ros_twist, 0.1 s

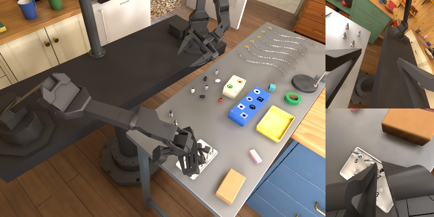R 600 -69 901, 33 45 -83, 79 -61 -2, 9. L 295 136 1027, -9 -90 -42, -94 -6 33, 66. Camera 773 -408 1582, -48 43 -77, 65 76 2

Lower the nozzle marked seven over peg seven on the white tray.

right_twist: {linear: {x: -0.001, y: -0.006, z: -0.065}, angular: {x: -0.03, y: 0.01, z: -0.01}}
right_gripper: {position: 0.007}
left_twist: {linear: {x: 0.000, y: 0.000, z: 0.000}, angular: {x: 0.00, y: 0.00, z: 0.00}}
left_gripper: {position: 0.066}
